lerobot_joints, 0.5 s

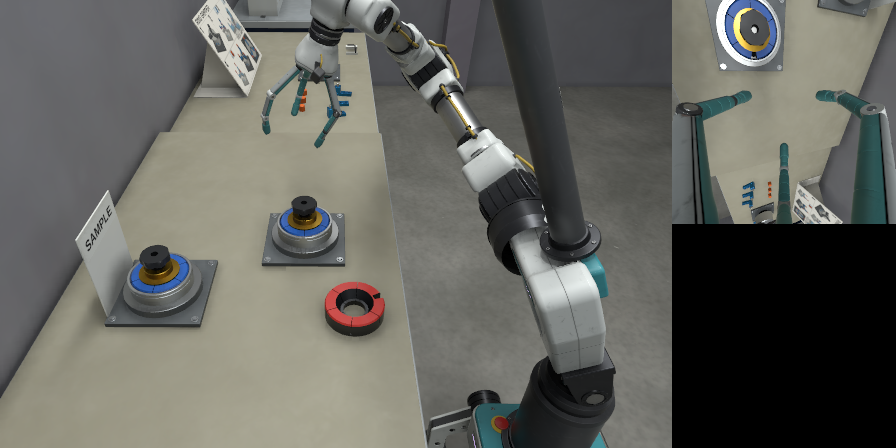R joints 159 61 -84 114 110 -115 81, 591 -335 209, 32 -9 -94, 84 -43 33, 109, tips 0 -61 199, 53 30 200, -52 31 199. Torso joints 79. Base. Camera 484 613 693, 2 -79 -62, -100 -2 0
{"j1.pos": 159.0, "j2.pos": 61.4, "j3.pos": -84.4, "j4.pos": 113.5, "j5.pos": 109.9, "j6.pos": -114.6, "j7.pos": 81.3, "grip.pos": 63, "thumb_x.pos": 0.0, "thumb_y.pos": -61.5, "thumb_z.pos": 199.4, "index_x.pos": 52.9, "index_y.pos": 30.2, "index_z.pos": 199.6, "middle_x.pos": -52.5, "middle_y.pos": 30.6, "middle_z.pos": 199.3, "t1.pos": 79.3, "forward.pos": 0.0, "left.pos": 0.0, "turn_left.pos": 0.0}

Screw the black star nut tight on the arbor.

{"j1.pos": 158.9, "j2.pos": 61.5, "j3.pos": -84.4, "j4.pos": 113.5, "j5.pos": 109.7, "j6.pos": -114.7, "j7.pos": 80.9, "grip.pos": 63, "thumb_x.pos": 0.0, "thumb_y.pos": -61.5, "thumb_z.pos": 199.3, "index_x.pos": 52.9, "index_y.pos": 29.9, "index_z.pos": 199.7, "middle_x.pos": -52.8, "middle_y.pos": 30.7, "middle_z.pos": 199.3, "t1.pos": 79.3, "forward.pos": 0.0, "left.pos": 0.1, "turn_left.pos": 0.0}
